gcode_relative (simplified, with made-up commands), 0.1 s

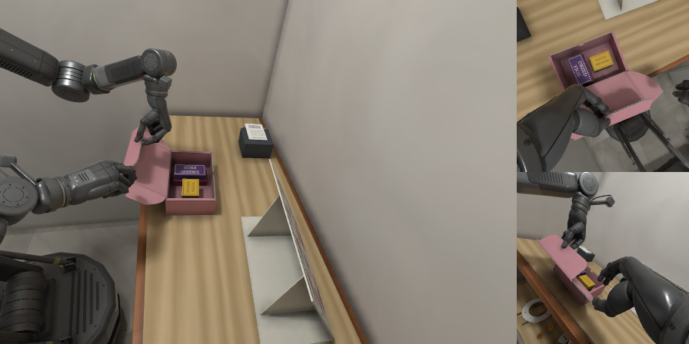R 356 -108 195, 43 36 -83, 80 26 53, 33, tips 15 23 124, 24 71 125, 6 71 125, -10 40 66, -21 39 59. L 422 63 198, -72 -21 -66, -69 15 71, 0, tips 16 -39 124, 25 -51 125, 6 -51 125, -10 -43 56, -22 -42 51. Base. Camera 391 -644 716, 41 64 -65, 91 -38 19

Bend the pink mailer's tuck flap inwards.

T1 G91 G1 X0.0 Y0.0 Z0.0 A0.0 B0.0 C0.0 S32.5
T2 M100 (thumb) 0.0 2.2 0.1
T2 M100 (index) 0.0 -2.1 0.1
T2 M100 (middle) 0.3 -2.1 0.1
